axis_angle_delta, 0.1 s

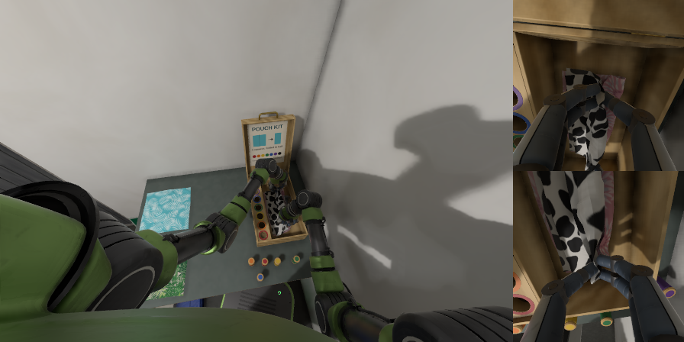R 421 -68 72, 3 -7 -100, 35 -93 8, 0, tips 0 -8 145, 12 6 145, -12 6 145. L 598 9 66, 0 0 -100, 36 -93 0, 0, tips 0 9 145, 12 -6 145, -12 -6 145. Base. Camera 105 15 918, 56 12 -82, 22 -98 0

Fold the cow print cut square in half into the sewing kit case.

right position: 0.4 -1.1 -2.0; rotation: -0.87 -0.49 0.00 1.5; gripper: 0.0; thumb: 0.0 0.2 -0.1; index: 0.0 -0.2 -0.1; middle: 0.0 -0.2 -0.1
left position: 0.4 -1.0 -1.7; rotation: -0.60 -0.79 0.14 0.2; thumb: 0.0 -0.3 -0.1; index: 0.0 0.2 -0.1; middle: 0.0 0.2 -0.1
base: 0.0 0.0 0.0
